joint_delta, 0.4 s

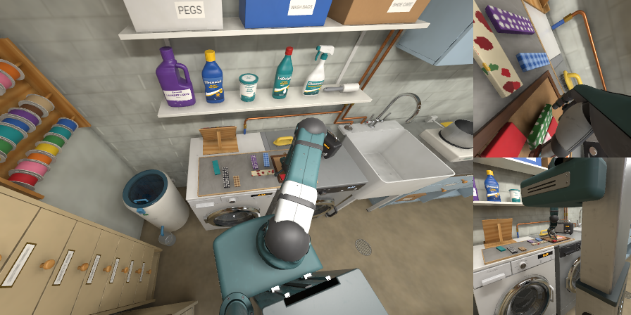R joints 38 69 101 -33 -36, 500 -350 45, -6 -40 -91, 99 -17 0, 57, tips 15 -3 124, 15 96 125, 7 43 74. Torso joints 864. Base. Camera 11 152 958, 58 -17 -79, -28 -96 0

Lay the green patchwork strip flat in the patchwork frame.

R502514489497499499t499500500i500500500m500500500 B500500500
